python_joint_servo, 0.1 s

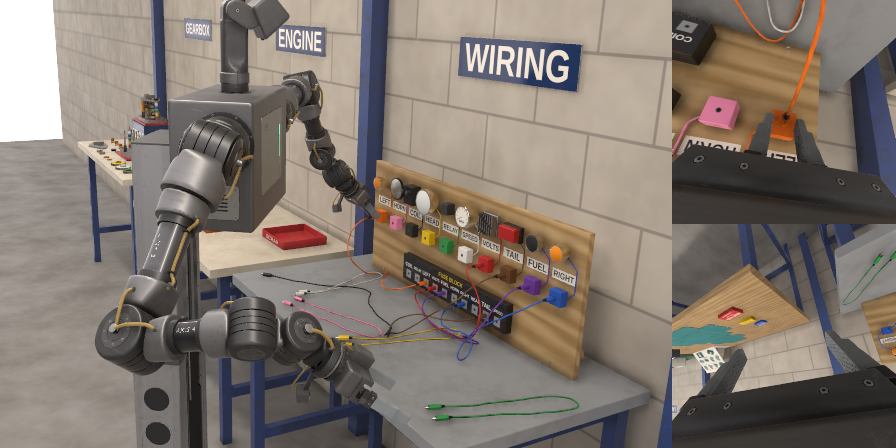R joints -19 37 33 115 -58 -20 52, 448 -474 233, 80 22 -57, -27 96 0, 110. L joints -9 100 -67 87 20 -14 126, 308 817 211, 56 41 -72, -59 81 0, 30. Torso joints 936. Base. Camera 479 -1631 865, -12 96 -27, 99 13 3
right.servo_j([-0.323, 0.645, 0.578, 2.002, -1.012, -0.342, 0.902])
right.gripper.move(0.110)
left.servo_j([-0.150, 1.741, -1.168, 1.513, 0.358, -0.248, 2.203])
left.gripper.move(0.030)
torso.move(0.936)
base.move(0.000, 0.000, 0.000)

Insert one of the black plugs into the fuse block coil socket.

left.servo_j([-0.152, 1.753, -1.178, 1.529, 0.369, -0.254, 2.207])
